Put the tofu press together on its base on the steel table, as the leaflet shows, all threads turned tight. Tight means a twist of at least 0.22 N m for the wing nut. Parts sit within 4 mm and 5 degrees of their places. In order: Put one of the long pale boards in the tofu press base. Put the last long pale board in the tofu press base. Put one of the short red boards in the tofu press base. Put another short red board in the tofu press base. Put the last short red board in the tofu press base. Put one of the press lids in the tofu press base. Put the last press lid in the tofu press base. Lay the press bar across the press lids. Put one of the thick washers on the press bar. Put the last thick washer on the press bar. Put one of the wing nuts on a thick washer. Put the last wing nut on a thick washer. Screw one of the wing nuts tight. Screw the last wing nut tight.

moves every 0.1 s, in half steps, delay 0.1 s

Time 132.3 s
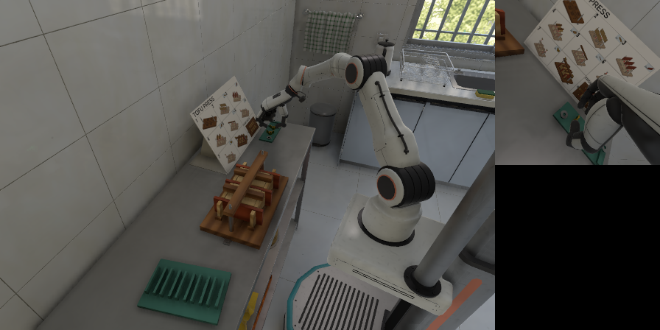C539 R530686554499600500400499506019t524538655i524595657m509561605r486557594l470556585e592583465

R499514494500498500500
R501514496500498500500
R499512496
R499508496
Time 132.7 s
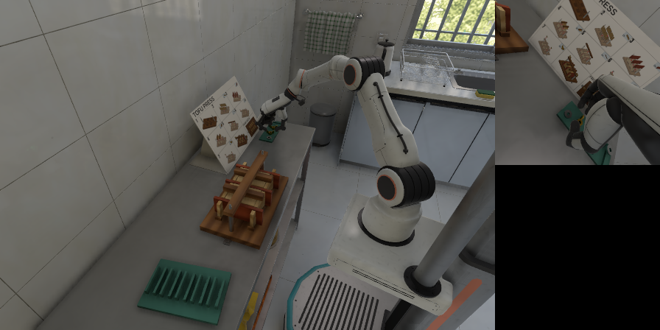C539 R530690552499600500400499504019t524538655i524595657m509562606r486557594l470556585e591584466

R501508496
R502506498
R500504498
R500502498
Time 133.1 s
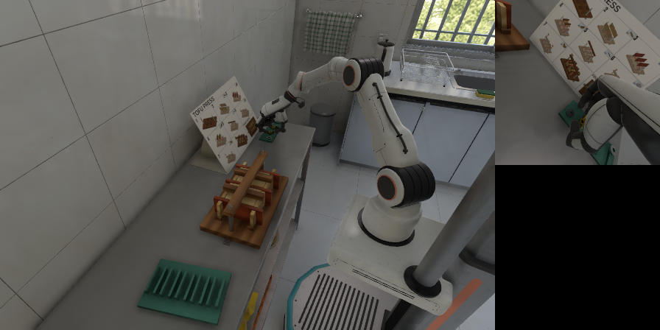C539 R529693552500600500400500504019t524538655i524595657m509562606r486557594l470556585e591585467

hold
R502500498
hold
hold
hold
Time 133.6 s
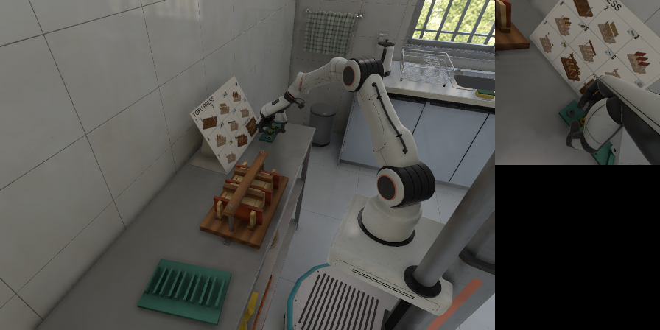C539 R529693552499600500400499504019t524538655i524595657m509562606r486557594l470556585e591585467

R497500494500498500500
R495502493
R494504491
R494504491
R494504491502500500500
